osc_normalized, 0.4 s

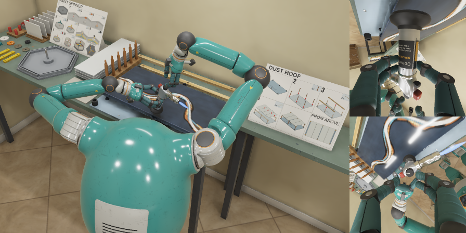R 414 -7 1172, 18 33 -93, -81 -48 -33, 32, tips 0 -25 146, 12 24 147, -12 24 147. L 428 33 1054, 30 -88 -37, 94 21 27, 32, tips 0 25 146, 12 -24 146, -12 -24 146. Base. Camera -762 -269 2000, 74 14 -65, 21 -98 3

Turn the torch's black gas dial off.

[0.011, 0.025, -0.112, 0.000, 0.000, 0.014, 0.52, 0.000, 0.000, 0.000, 0.000, -0.008, -0.001, 0.000, -0.008, -0.003, 0.000, 0.000, 0.000, 0.000, 0.000, 0.000, 0.73, 0.000, 0.000, 0.000, 0.000, 0.000, 0.000, 0.000, 0.000, 0.000, 0.000, 0.000, 0.000]
